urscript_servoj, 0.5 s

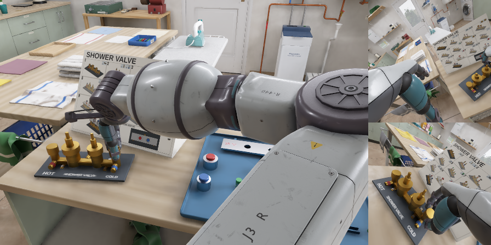R joints 147 37 -108 111 74 -53 53, 750 2 72, 0 0 -100, 87 50 0, 27, tips 21 34 153, 35 82 155, 8 81 154. L joints 132 67 -57 113 81 -98 42, 673 348 315, 0 0 -100, -100 0 0, 119, tips 21 14 152, 30 -130 154, 6 -130 154. Torso joints 274. Camera 165 -341 547, 84 19 -51, 22 -98 -1
servoj([2.5600, 0.6438, -1.8882, 1.9405, 1.2887, -0.9312, 0.9262]) # right
rq_move(196) # right
set_thumb([0.021, 0.034, 0.153]) # right
set_index([0.035, 0.082, 0.155]) # right
set_middle([0.008, 0.081, 0.154]) # right
servoj([2.3116, 1.1643, -0.9996, 1.9757, 1.4069, -1.7115, 0.7402]) # left
rq_move(0) # left
set_thumb([0.021, 0.014, 0.152]) # left
set_index([0.030, -0.130, 0.154]) # left
set_middle([0.006, -0.130, 0.154]) # left
set_torso([0.274])

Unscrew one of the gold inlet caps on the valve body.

servoj([2.5944, 0.4443, -1.9033, 1.9150, 1.2195, -1.4811, 1.8828]) # right
rq_move(191) # right
set_thumb([0.022, 0.033, 0.153]) # right
set_index([0.034, 0.083, 0.155]) # right
set_middle([0.008, 0.082, 0.154]) # right
servoj([2.3131, 1.1632, -0.9991, 1.9745, 1.4071, -1.7126, 0.7399]) # left
set_torso([0.273])
